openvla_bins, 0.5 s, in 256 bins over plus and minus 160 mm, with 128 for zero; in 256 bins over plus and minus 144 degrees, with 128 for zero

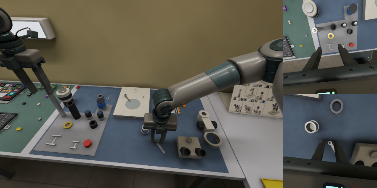R 75 221 599, 0 76 65, 100 6 -7, 32. L -406 -13 510, 0 75 66, 100 6 -6, 60. Base. Camera 578, 0 -75 -66

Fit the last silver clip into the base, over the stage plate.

127 129 128 128 128 128 0 128 129 128 128 128 128 119 128 128 128
